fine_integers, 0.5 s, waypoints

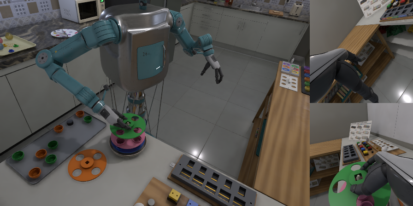R 308 -312 988, 26 70 -67, 94 -34 1, 31, tips 16 16 124, 14 79 125, 6 45 63. L 360 283 1053, 0 0 -100, -100 0 0, 96, tips 15 12 123, 21 -106 124, 4 -106 125. Base. Camera 842 -706 1632, -54 58 -61, 69 72 8
30780,-31162,98811,-20485,-14450,-9235,3107,1574,1576,12443,1422,7898,12533,636,4467,6274,35994,28281,105299,22214,-22213,-2,9600,1513,1198,12310,2122,-10566,12424,408,-10620,12530,0,0,0

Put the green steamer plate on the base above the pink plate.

30790,-31241,98080,-20498,-14446,-9220,1581,1678,3803,12033,1684,5700,12136,636,4469,6311,35995,28284,105302,22222,-22206,2,9600,1512,1197,12310,2122,-10566,12424,408,-10620,12530,7,7,-2
